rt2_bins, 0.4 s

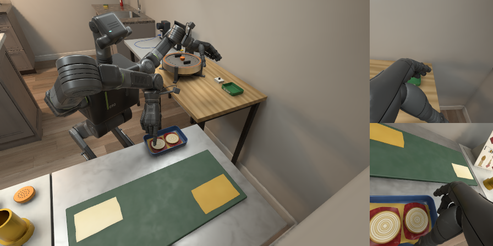R 385 -22 80, 7 5 -100, 54 -84 0, 72, tips 15 -12 123, 15 106 124, 6 44 79, -10 40 66, -21 39 60. L 373 413 280, 74 -7 -67, -19 -98 -11, 96, tips 15 12 123, 21 -106 124, 4 -106 125, -13 -107 122, -28 -104 102. Base. Camera 800 -429 643, -42 63 -65, 80 60 6

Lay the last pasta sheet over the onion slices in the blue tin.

0 131 128 130 128 128 128 104 128 137 129 127 118 130 128 128 126 128 128 128 128 128 128 128 128 128 128 128 128 0 128 128 128 128 128 128 128 128 128 128 128 128 128 128 128 128 128 128
